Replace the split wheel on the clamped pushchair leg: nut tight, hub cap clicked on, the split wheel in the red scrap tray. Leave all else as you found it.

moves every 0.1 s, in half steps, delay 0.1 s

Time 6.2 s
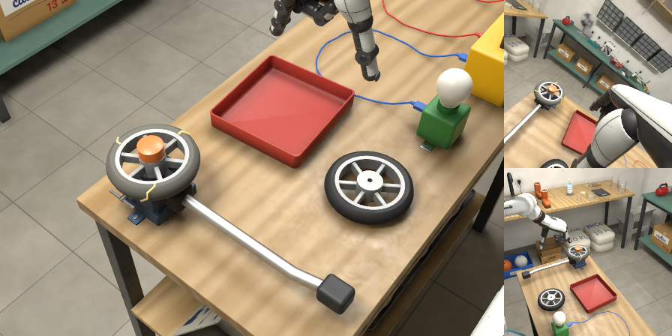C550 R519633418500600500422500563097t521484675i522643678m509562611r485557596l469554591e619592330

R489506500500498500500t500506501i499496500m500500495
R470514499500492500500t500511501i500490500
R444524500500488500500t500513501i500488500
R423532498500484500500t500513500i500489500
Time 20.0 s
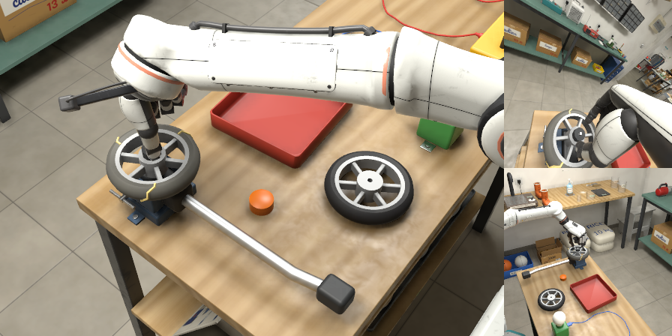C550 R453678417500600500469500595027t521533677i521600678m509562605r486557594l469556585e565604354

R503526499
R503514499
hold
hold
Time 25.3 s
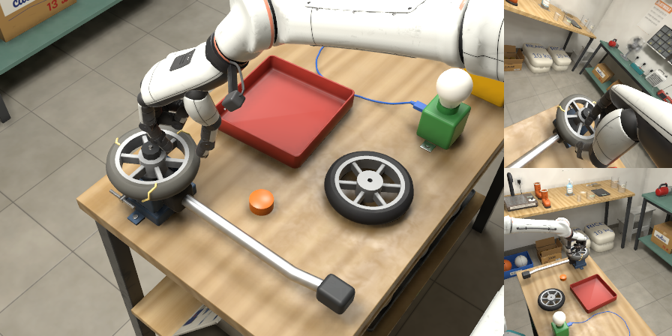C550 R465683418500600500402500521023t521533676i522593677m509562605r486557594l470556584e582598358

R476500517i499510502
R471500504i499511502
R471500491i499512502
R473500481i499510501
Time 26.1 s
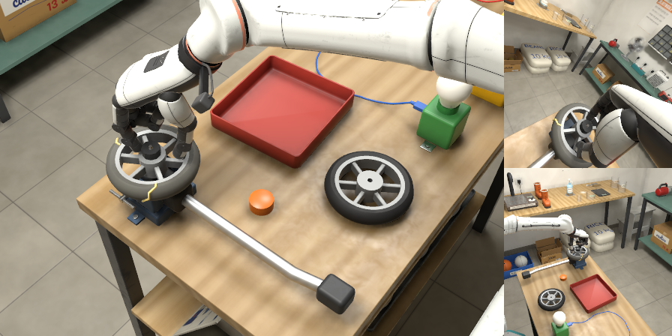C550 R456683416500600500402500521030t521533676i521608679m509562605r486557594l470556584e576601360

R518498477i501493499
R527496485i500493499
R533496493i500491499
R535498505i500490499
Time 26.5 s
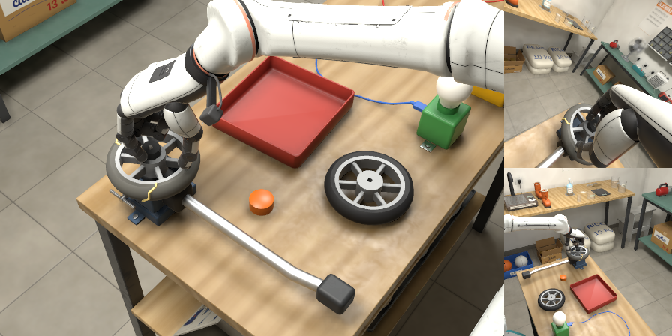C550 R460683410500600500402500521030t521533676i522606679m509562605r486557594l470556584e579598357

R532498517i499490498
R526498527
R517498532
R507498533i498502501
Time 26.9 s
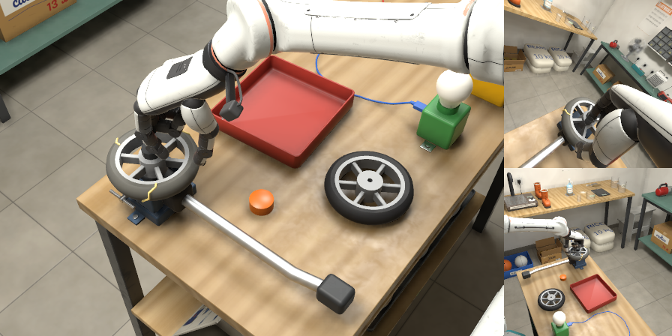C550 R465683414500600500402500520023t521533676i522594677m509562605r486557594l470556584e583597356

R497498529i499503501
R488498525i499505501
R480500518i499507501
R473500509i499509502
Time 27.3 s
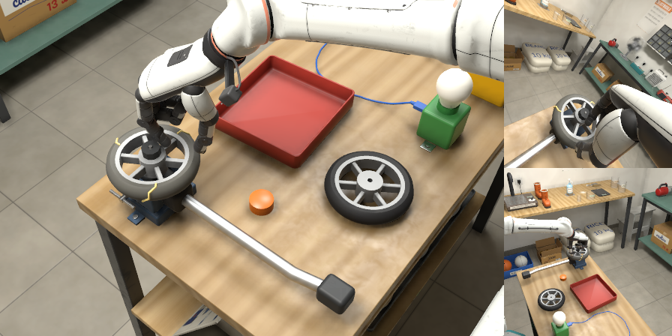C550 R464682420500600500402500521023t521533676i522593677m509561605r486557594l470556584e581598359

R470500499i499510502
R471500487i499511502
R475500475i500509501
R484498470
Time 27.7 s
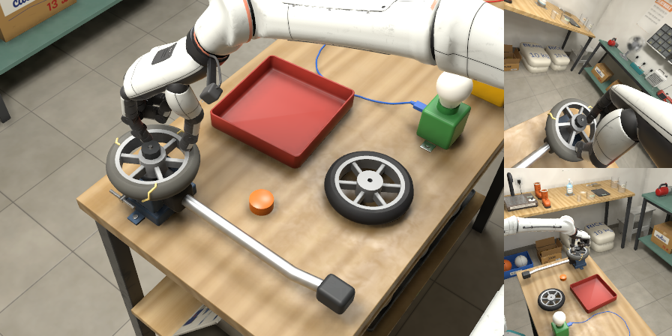C550 R458683420500600500402500522028t521533676i520604679m509562605r486557594l470556584e576601362

R495496468i501499500
R505496470i501497499
R513496473i500495499
R523498479i501493499
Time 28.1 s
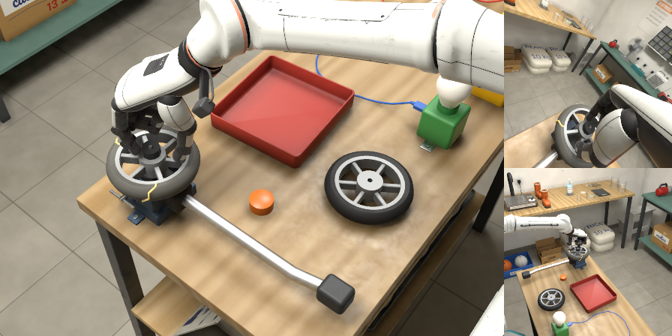C550 R457682413500600500402500521030t521533676i521608679m509562605r486557594l470556584e577600359

R530498488i500492499
R533498498i500491499
R533498509i500490499
R530498522i499491499
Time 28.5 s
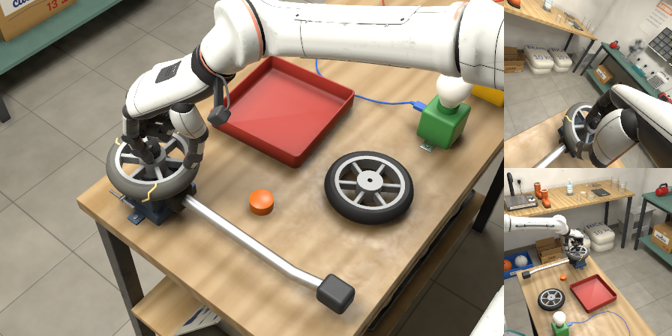C550 R462682410500600500402500520028t521533676i522603678m509562605r486557594l470556584e581597356

R524498533
R514498535
R503498531i498503500
R492500527i499503500
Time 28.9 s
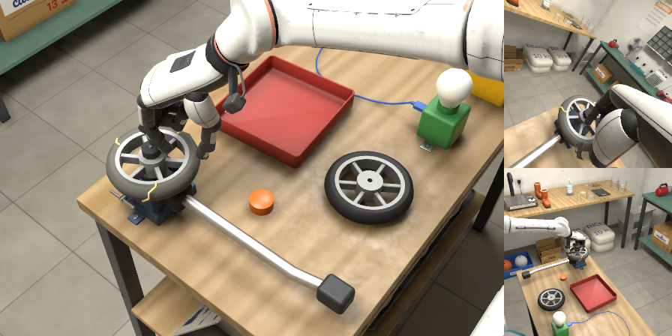C550 R466682416500600500402500521024t521533676i522594677m509562605r486557594l470556584e583597357

R485498522i499505501
R477498515i499508501
R472500506i499509502
R471500493i499510502
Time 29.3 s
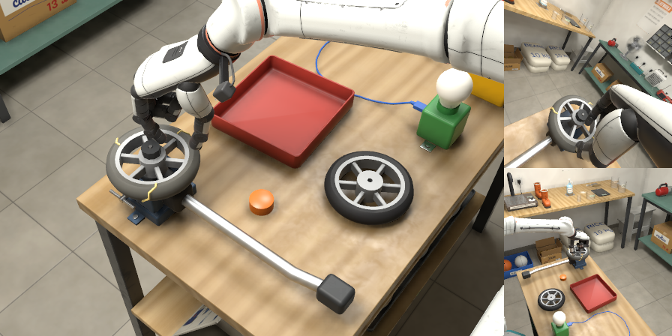C550 R462682421500600500402500521023t521533676i521594677m509562605r486557594l470556584e579599361

R473500481i499510502
R479498471i500506500
R489498468i501501500
R501498468
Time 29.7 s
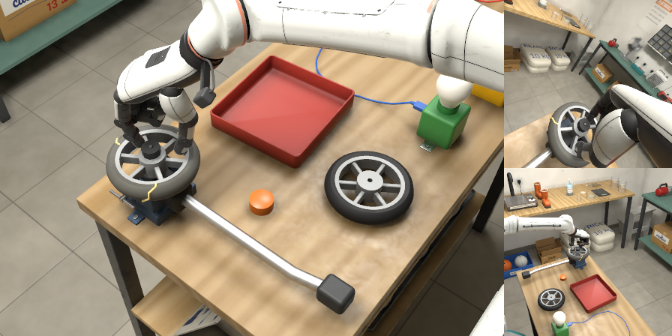C550 R456682417500600500402500521030t521533676i520606679m509562605r486557594l470556584e576601361

R509496471i501496500
R518496475i501494499
R526498482i501492499
R533498493i500492499
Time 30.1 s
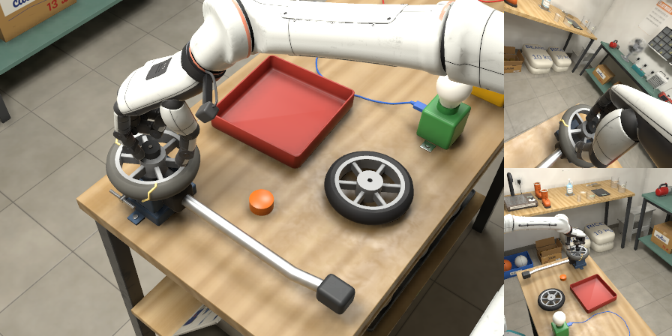C550 R458682411500600500402500521030t521533676i521607679m509562605r486557594l470556584e578599358

R535498505i500491499
R532498517i499491498
R528498528i499493498
R520498536i498496499
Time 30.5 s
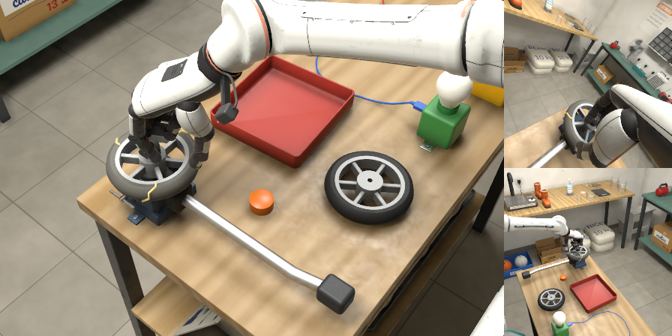C550 R464682411500600500402500520025t521533676i523596677m509562605r486557594l470556584e583597356

R509498533i498501500
R496500528i499503501
R488498525i499506501
R480500518i499507502
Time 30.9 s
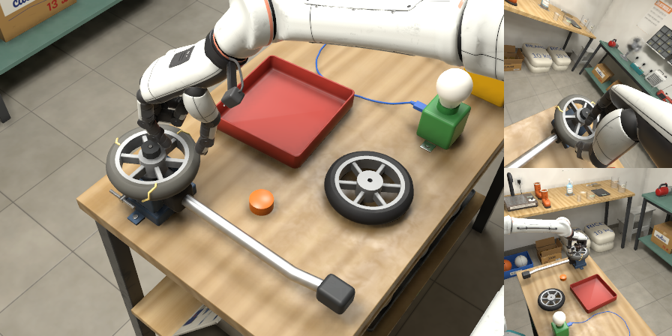C550 R465682419500600500402500521023t521533676i522594677m509561605r486557594l470556584e582598358

R475498510i499508502
R471500497i499509502
R471500487i500508501
R475500475i500506501
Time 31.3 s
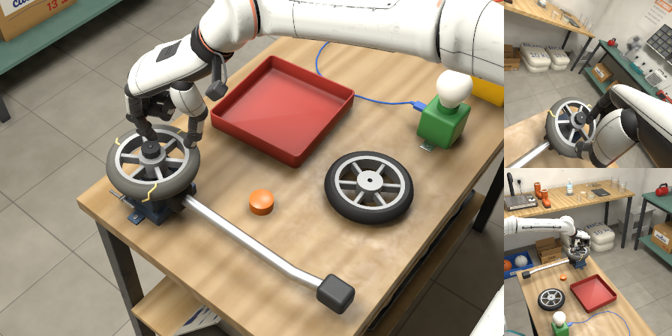C550 R460682421500600500402500521027t521533676i520601678m509562605r486557594l470556584e577600361

R485498473i501502500
R495498481i501499500
R500498494i501497499
Ri500496499
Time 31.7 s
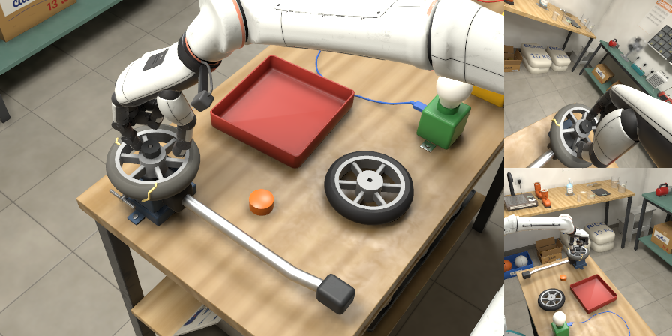C550 R456682417500600500402500521029t521533676i521606679m509562605r486557594l470556584e576601361

Ri500495499
R503496497i500495499
R506496485i500494499
R508496473i500493499
R517496472i501491499
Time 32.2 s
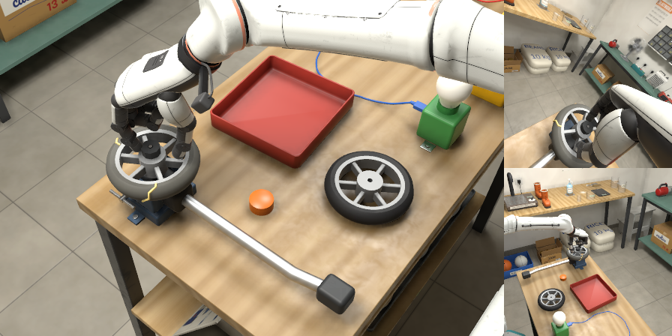C550 R456682415500600500402500521029t521533676i521605678m509562605r486557594l470556584e576600360

R526498478i501490499
R532498489i501489499
R536498501i500488499
R535498514i500491499
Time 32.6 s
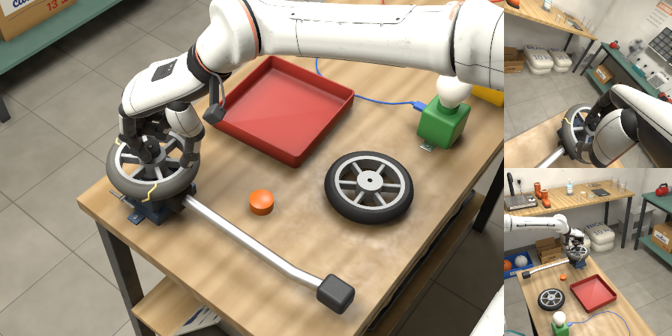C550 R461682410500600500402500520026t521533676i522600678m509562605r486557594l470556584e580598357

R530498522
R519498529i499500500
R510500530i499505500
R500500528i499506501
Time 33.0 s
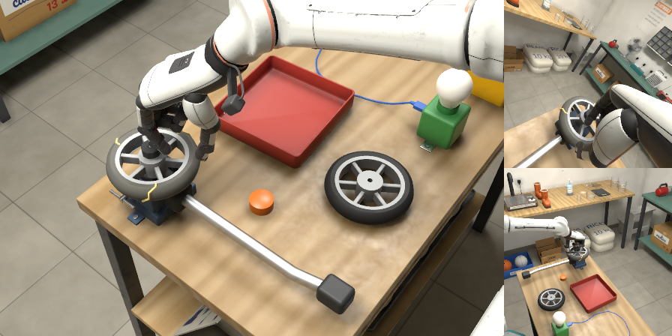C550 R466682415500600500402500521023t521533676i522593677m509562605r486557594l470556584e583597357

R490498526i499508501
R480498518i499508501
R472498511i499509501
R468500499i499511501
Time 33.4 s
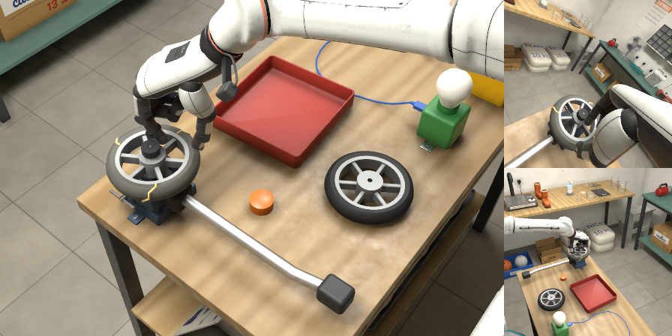C550 R463682421500600500402500521023t521533676i522593677m509562605r486557594l470556584e580599360

R471500487i499511502
R475500475i499509501
R484498470i500503501
R496498466i500499500
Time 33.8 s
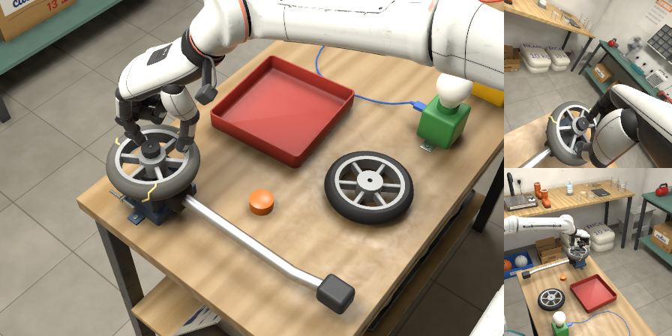C550 R457682418500600500402500521030t521533676i520606679m509562605r486557594l470556584e576601361

R506496468i501496500
R515496473i501493499
R523498479i501492499
R530498488i500491499
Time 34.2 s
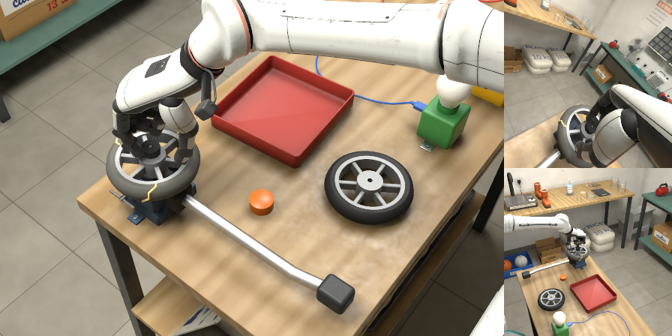C550 R458682412500600500402500521030t521533676i521607679m509562605r486557594l470556584e578599358

R534498500i500490498
R534498513i500490498
R529498524i499493498
R522498532
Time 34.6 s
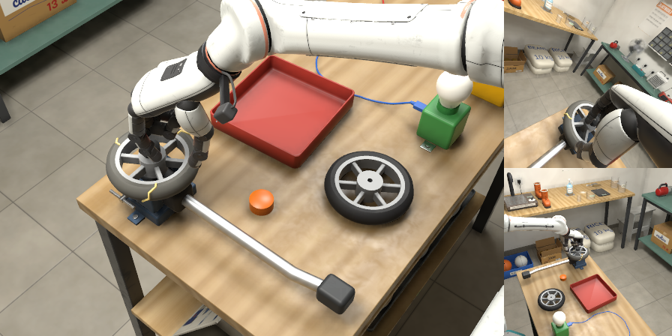C550 R464682411500600500402500520024t521533676i523596677m509562605r486557594l470556584e582597356

R512498535i498501501
R499498532i499503501
R488498525i499505501
R479500520i499508501
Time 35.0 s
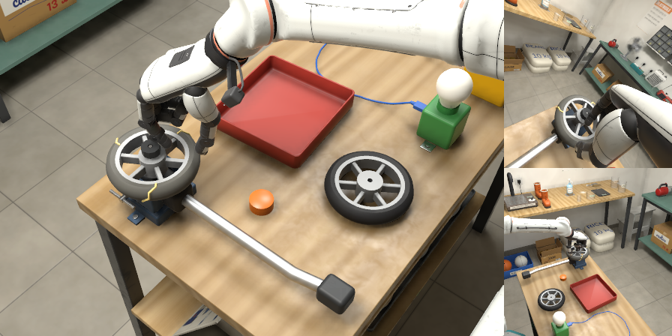C550 R465682418500600500402500521023t521533676i522593677m509561605r486557594l470556584e582598358

R473498513i499510502
R470500499i499511502
R471500487i499511502
R475500475i500509501
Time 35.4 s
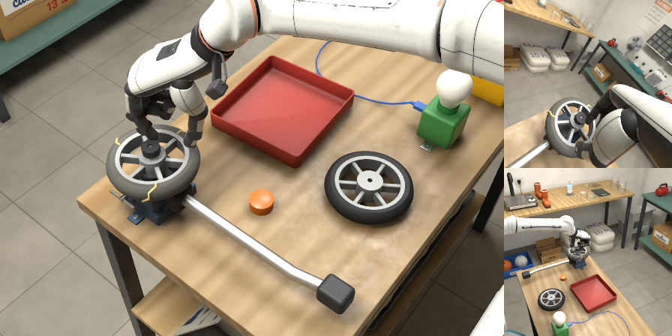C550 R460682421500600500402500521027t521533676i520600678m509562605r486557594l470556584e577600361

R483498472
R493498480i501499500
Ri500496500
Ri500494499
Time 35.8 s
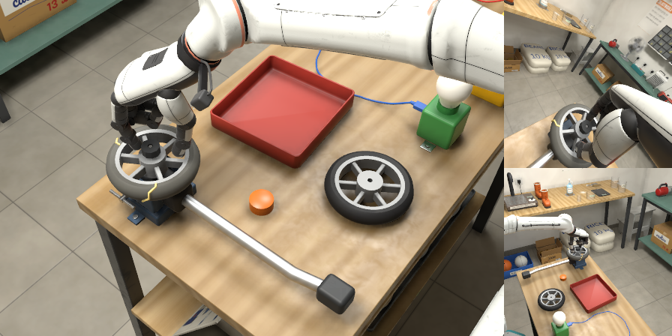C550 R456682417500600500402500521030t521533676i521606679m509562605r486557594l470556584e576601361

Ri500494499
R500498500i500493499
R490498503
R481498504i501493499
R486500503
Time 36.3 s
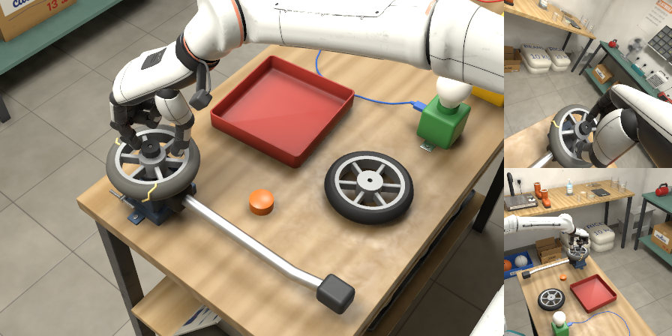C550 R455682417500600500402500521027t521533676i521601678m509561605r486557594l470556584e575601361

R497498501i501500500
Ri499502500
Rt500502500i499499500
Rt500507500i499492500
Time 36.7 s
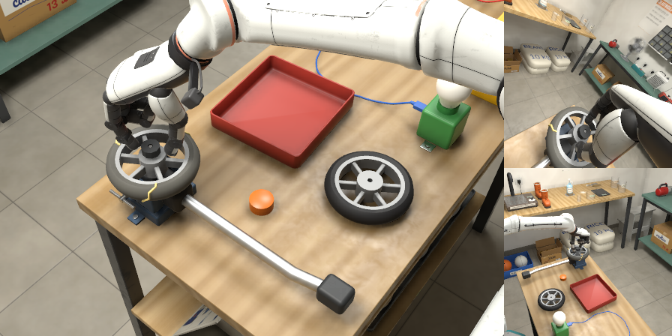C550 R453682417500600500402500521026t521533676i522599678m509562605r486557594l470556584e573602362

Rt500511500i500489500
Rt500511500i501489500
Rt500508500i500499500
Rt501499500i501497499m500500499r500500499
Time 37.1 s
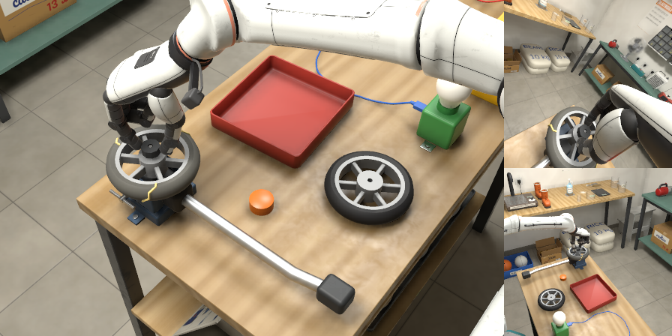C550 R453682417500600500402500521013t521543676i521592678m509562605r486557594l470556584e573602362

Rt501505498i501490497m500500496r500500496l500501497
Rt501511496i502483495l501500496
R503498499500494500500t501512496m500500495r500500496l501501496
R504498500500474500500t501514496i503482495m500500495r500500496l501501496
R504496500500454500500r500500496
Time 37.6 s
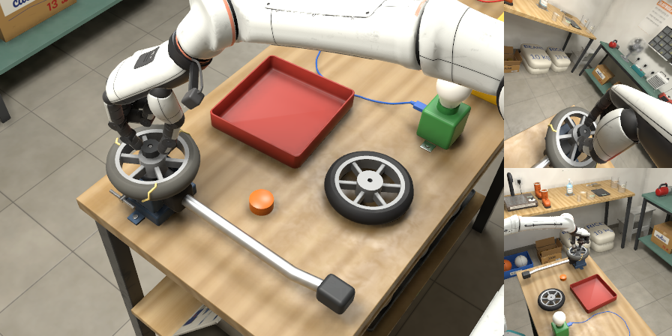C550 R453682417500600500402500519011t522544676i522590678m509562601r486557590l470556581e573602362

R504496500498446499500m500500496r500501496l500501497
R504496501497452501500m500500496r500501496l500501497
R504494501497472501500m500500496r499501496l500501497
R504490500498490499500m500500496r499501496l500501497
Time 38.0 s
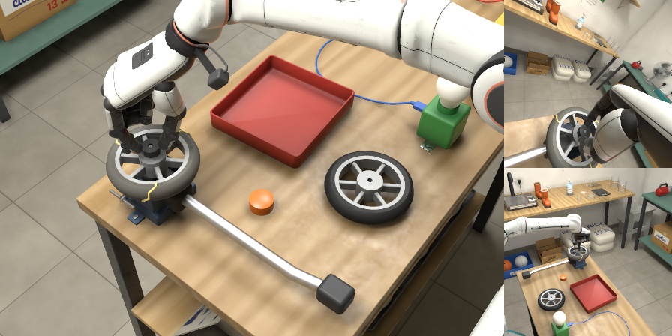C550 R453682417500600501401500484010t521544676i522589678m509562596r486558585l470558576e568607368

Rm500500496r499501497l500501497
hold
Rt503514496m500501497r500502498
hold
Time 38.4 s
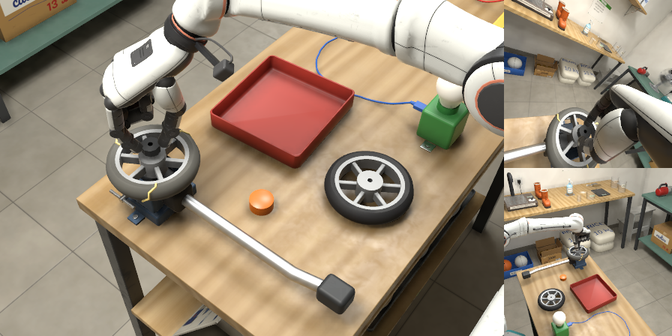C550 R453681417500600500402500479010t520544676i522590678m510562591r486559581l469559573e568607369

R504496501
R504484501m500501500r500502499
R504472500
R510462502500502500500
